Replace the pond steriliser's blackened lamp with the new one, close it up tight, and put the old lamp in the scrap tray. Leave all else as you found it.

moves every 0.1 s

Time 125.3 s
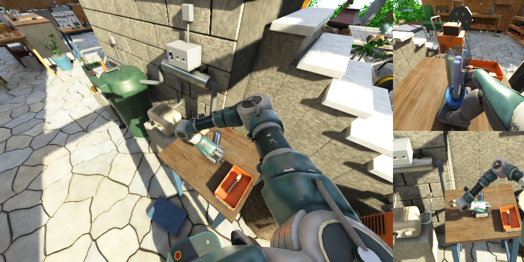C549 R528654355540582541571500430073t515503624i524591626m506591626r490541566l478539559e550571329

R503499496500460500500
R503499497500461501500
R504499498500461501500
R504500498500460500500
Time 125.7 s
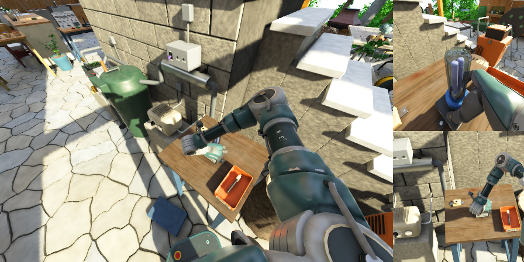C549 R528653355510582557599500483073t515503624i524591626m506591626r490541566l478539559e559565328

R503500499500460500500
R503499500500462501500e533488490
R502498500500468501500
R502499499501476501500
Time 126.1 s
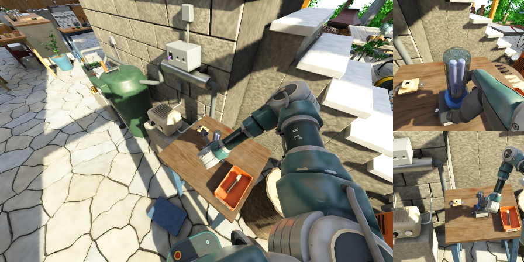C549 R528654355478582553592500538073t515503624i524591626m506591626r490541566l478539559e571559325

R500499499501487500500
R499499500500496500500
hold
hold
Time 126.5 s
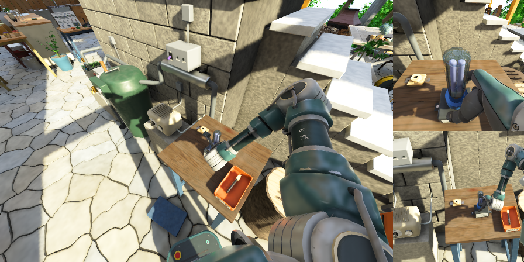C549 R528654355472582550587500549073t515503624i524591626m506591626r490541566l478539559e574557324

Rt500502500m500498500
Rt500505500i500497500m500495500
hold
Rt500505500i500497500m500495500
Rt500504500i500497500m500495500
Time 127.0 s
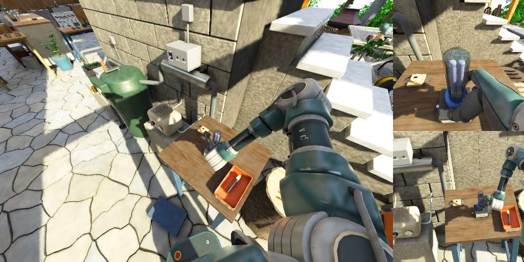C549 R528654355472582550587500549064t515508624i524588626m506586626r490541566l478539559e574557324

Rt500504500i500497500m500495500
Rt500504500i500497500m500495500
Rt500504500i500496500m500494500
Rt500499500m500499500
Ri500496500
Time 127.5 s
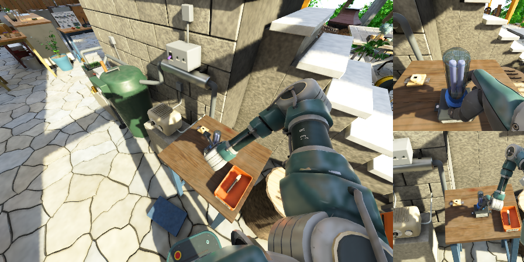C549 R528654355472582550587500549056t515511624i524583626m506580626r490541566l478539559e574557324

Ri500496500m500500499
Ri500495500
Ri500495500
Rt500506500i500497500m500497500
R499499498t501520497i499491498m500491498r500500498l501501498
Rt502532493i498484497m500485496r500500497
